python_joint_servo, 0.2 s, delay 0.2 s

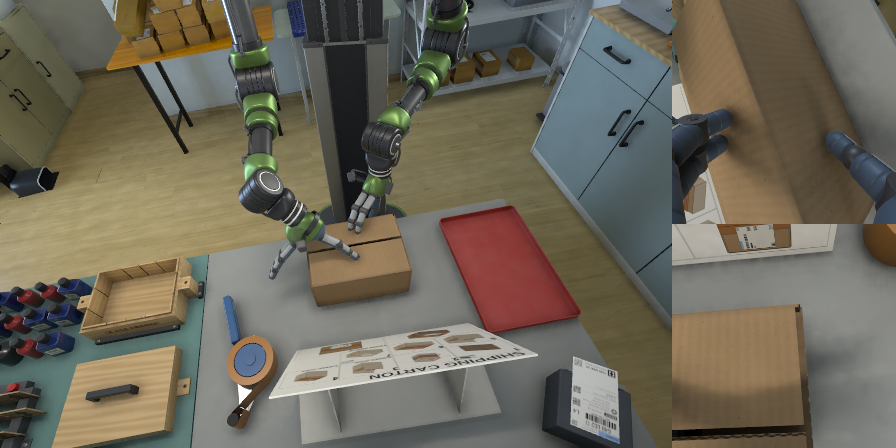R joints -13 2 86 45 -72 71, 528 -37 896, 39 12 -91, 26 -97 -2, 126, tips 0 -102 127, 12 102 128, -12 102 129. L joints -28 -23 106 0 -77 3, 378 69 877, 65 -31 -70, -64 30 -71, 77, tips 0 43 145, 12 -49 146, -12 -53 146. Torso joints 782. Base. Camera 926 136 1611, -59 -15 -79, -11 99 -11
right.servo_j([-0.226, 0.030, 1.500, 0.782, -1.249, 1.236])
right.gripper.move(0.126)
right.move_thumb(0.000, -0.102, 0.127)
right.move_index(0.012, 0.102, 0.128)
right.move_middle(-0.012, 0.102, 0.129)
left.servo_j([-0.488, -0.398, 1.847, -0.002, -1.352, 0.050])
left.gripper.move(0.077)
left.move_thumb(0.000, 0.043, 0.145)
left.move_index(0.012, -0.049, 0.146)
left.move_middle(-0.012, -0.053, 0.146)
torso.move(0.782)
base.move(0.000, 0.000, 0.000)

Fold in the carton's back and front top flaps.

right.servo_j([-0.239, 0.064, 1.591, 0.730, -1.326, 1.334])
right.move_thumb(0.000, -0.104, 0.125)
left.servo_j([-0.540, -0.444, 2.014, -0.007, -1.482, 0.099])
left.gripper.move(0.091)
left.move_thumb(0.000, 0.053, 0.145)
left.move_index(0.012, -0.051, 0.147)
left.move_middle(-0.012, -0.058, 0.147)
